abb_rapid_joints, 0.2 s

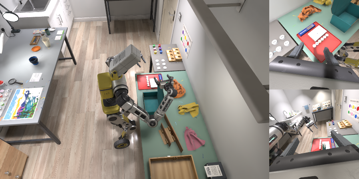R joints 51 35 -15 105 -61 80 -32, 411 -90 387, -6 98 -19, 100 6 -4, 110. L joints -14 46 37 127 -90 87 -48, 356 314 178, 48 -56 -67, -85 -49 -19, 69. Torso joints 401. Base. Camera -22 -977 1458, 13 60 -79, 97 -23 -1
T_ROB_R: MoveAbsJ [50.9,34.8,-15.4,105.2,-61.3,79.8,-32.0], vmax, fine, tool0;
T_ROB_R: g_MoveTo 110.0;
T_ROB_L: MoveAbsJ [-14.3,46.0,36.9,127.3,-89.7,86.9,-48.3], vmax, fine, tool0;
T_ROB_L: g_MoveTo 69.0;
Set_torso [400.9];
Set_base [0.0,0.0,0.0];

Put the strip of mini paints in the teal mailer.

T_ROB_L: MoveAbsJ [-10.0,52.1,27.5,124.3,-90.4,87.1,-50.7], vmax, fine, tool0;
T_ROB_L: g_MoveTo 64.0;
Set_base [-0.3,0.0,0.0];
